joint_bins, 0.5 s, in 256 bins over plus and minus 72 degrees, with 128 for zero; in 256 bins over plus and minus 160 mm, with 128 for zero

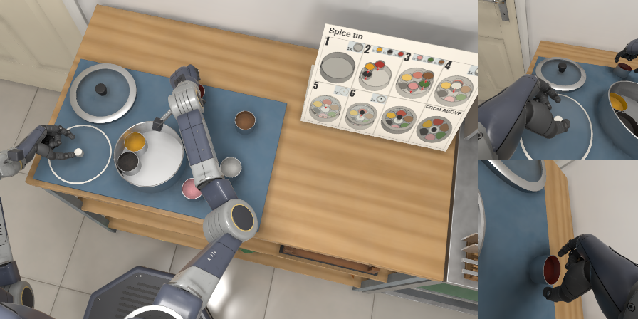R joints 9 61 -61 47 38 -46 -21, 717 -69 63, 32 -28 -91, 67 74 0, 44, tips 15 6 125, 15 87 126, 6 44 74, -10 40 66, -21 39 59. L joints 65 -1 -41 110 39 -70 11, 474 206 83, 23 -65 -72, -94 -34 0, 22, tips 15 -21 125, 15 -73 126, 6 -43 75, -9 -40 66, -22 -39 60. Torso joints 644. Base. Camera 164 -326 1212, 31 7 -95, 23 -97 0

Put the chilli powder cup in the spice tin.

127 127 128 126 128 130 127 57 128 135 128 129 121 128 128 128 127 128 128 127 128 128 126 128 128 128 128 128 128 128 56 128 128 128 128 128 128 128 128 128 128 128 128 128 128 128 128 128 128 128
